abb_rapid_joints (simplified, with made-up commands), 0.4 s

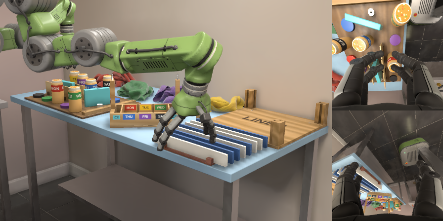R joints 70 16 71 11 132 150 -110, 291 -608 155, 11 33 -94, -95 31 0, 126, tips 18 -74 147, 18 74 147, -18 74 147, -18 -74 147. L joints 24 -7 85 36 118 151 94, 492 378 196, 0 0 -100, -100 0 0, 16, tips 18 16 147, 18 -16 146, -18 -16 146, -18 16 146. Torso joints 754. Base. Camera -436 -1384 532, 63 73 -27, 76 -65 0
T_ROB_R: MoveAbsJ [69.8,16.1,71.0,10.9,131.5,150.3,-110.1], v10, fine, tool0;
T_ROB_R: g_MoveTo 126.1;
T_ROB_R: Set_thumb [18.4,-73.8,146.7];
T_ROB_R: Set_index [18.4,73.7,146.7];
T_ROB_R: Set_middle [-18.4,73.7,146.7];
T_ROB_R: Set_ring [-18.4,-73.7,146.7];
T_ROB_L: MoveAbsJ [24.2,-6.6,85.1,35.7,117.7,150.7,93.7], v10, fine, tool0;
T_ROB_L: g_MoveTo 16.2;
T_ROB_L: Set_thumb [18.4,16.3,146.5];
T_ROB_L: Set_index [18.4,-16.0,146.5];
T_ROB_L: Set_middle [-18.4,-16.0,146.5];
T_ROB_L: Set_ring [-18.4,16.0,146.5];
Set_torso [754.5];
Set_base [0.0,0.0,0.0];

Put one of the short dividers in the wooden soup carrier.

T_ROB_R: MoveAbsJ [70.3,15.7,71.7,10.7,131.5,150.5,-110.7], v300, fine, tool0;
T_ROB_R: Set_middle [-18.4,73.6,146.7];
T_ROB_L: MoveAbsJ [24.4,-7.6,86.1,35.9,117.5,151.0,93.3], v150, fine, tool0;
T_ROB_L: g_MoveTo 16.9;
T_ROB_L: Set_thumb [18.4,16.2,146.6];
T_ROB_L: Set_index [18.4,-16.3,146.6];
T_ROB_L: Set_middle [-18.4,-16.3,146.6];
T_ROB_L: Set_ring [-18.4,16.3,146.6];
Set_base [65.2,-13.4,4.1];
